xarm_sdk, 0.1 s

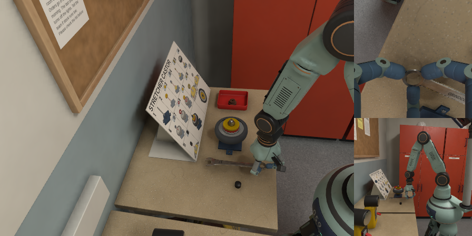R 215 -209 31, 0 -1 -100, 94 -33 0, 23, tips 0 -19 131, 17 10 131, -16 10 131. Base. Camera 499 322 886, -2 -70 -71, -98 14 -11
arm.set_servo_cartesian([214.5, -208.7, 31.2, 179.8, 0.7, 70.5])
arm.set_gripper_position(136)
arm.move_thumb(0.0, -19.5, 130.9)
arm.move_index(16.8, 10.3, 131.0)
arm.move_middle(-16.2, 9.9, 131.0)
base.move(0.0, 0.0, 0.0)

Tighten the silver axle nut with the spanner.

arm.set_servo_cartesian([214.6, -208.7, 32.1, 179.5, 0.7, 70.6])
arm.set_gripper_position(48)
arm.move_thumb(0.0, -4.9, 121.4)
arm.move_index(-3.9, -1.8, 112.0)
arm.move_middle(3.0, -1.0, 116.0)
base.move(-0.2, -0.1, 0.0)
